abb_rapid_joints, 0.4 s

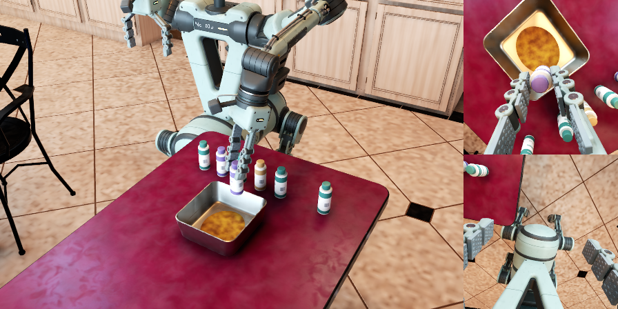R joints 132 10 -99 78 -49 98 -112, 479 45 1044, 0 0 -100, 0 -100 0, 116. L joints -43 135 29 66 135 -71 -27, 657 435 907, 22 -12 -97, -46 -89 0, 29. Torso joints 239. Camera 1372 899 1519, -69 -46 -56, -54 84 -2
T_ROB_R: MoveAbsJ [132.3,10.4,-98.8,78.4,-49.3,98.0,-112.3], vmax, fine, tool0;
T_ROB_R: g_MoveTo 116.0;
T_ROB_L: MoveAbsJ [-42.9,134.8,28.5,66.4,134.9,-70.5,-27.3], vmax, fine, tool0;
T_ROB_L: g_MoveTo 28.6;
Set_torso [238.7];

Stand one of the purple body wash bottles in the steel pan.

T_ROB_R: MoveAbsJ [132.3,10.4,-98.8,78.4,-49.2,98.0,-112.3], vmax, fine, tool0;
T_ROB_L: MoveAbsJ [-48.2,137.5,34.1,63.6,131.7,-69.2,-17.4], vmax, fine, tool0;
T_ROB_L: g_MoveTo 23.2;
